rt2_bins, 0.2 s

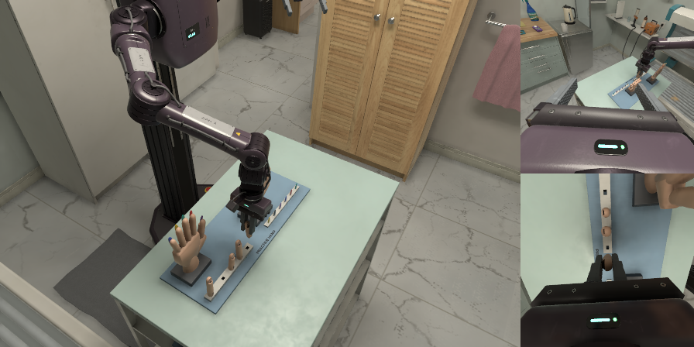R 549 -367 115, 0 -17 -99, -100 -1 0, 17. L 416 217 518, 64 -64 -41, -69 -72 5, 110. Base. Camera 968 -987 1107, -36 60 -71, 86 52 0

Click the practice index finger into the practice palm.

0 126 139 145 129 129 174 255 128 128 128 128 128 128 0 128 128 128
